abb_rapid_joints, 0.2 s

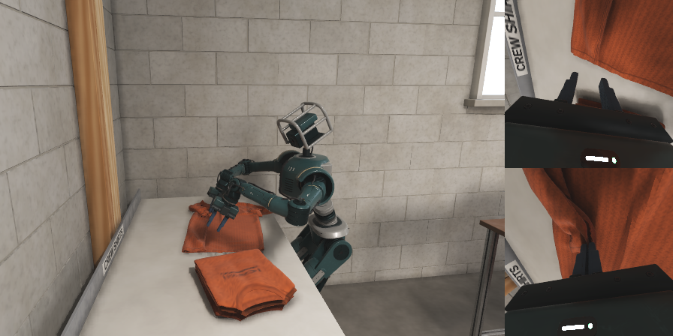R joints 77 42 -80 110 59 -82 146, 510 -146 846, 42 4 -90, -88 -20 -42, 2. L joints 83 63 -75 115 69 -79 -42, 511 271 925, 51 -4 -86, -86 6 -51, 40. Torso joints 292. Base. Camera 555 1727 1527, -14 -96 -23, -99 14 0
T_ROB_R: MoveAbsJ [77.0,42.1,-80.5,110.5,59.0,-82.1,145.8], vmax, fine, tool0;
T_ROB_R: g_MoveTo 2.1;
T_ROB_L: MoveAbsJ [83.3,63.4,-75.0,115.2,68.8,-78.6,-42.3], vmax, fine, tool0;
T_ROB_L: g_MoveTo 39.7;
Set_torso [292.4];
Set_base [0.0,0.0,0.0];

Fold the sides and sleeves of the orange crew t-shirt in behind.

T_ROB_R: MoveAbsJ [79.3,44.2,-82.0,112.9,60.1,-80.9,143.7], vmax, fine, tool0;
T_ROB_R: g_MoveTo 1.6;
T_ROB_L: MoveAbsJ [83.9,63.3,-74.7,115.1,69.4,-79.2,-42.4], vmax, fine, tool0;
Set_torso [287.4];
Set_base [0.1,0.0,0.0];
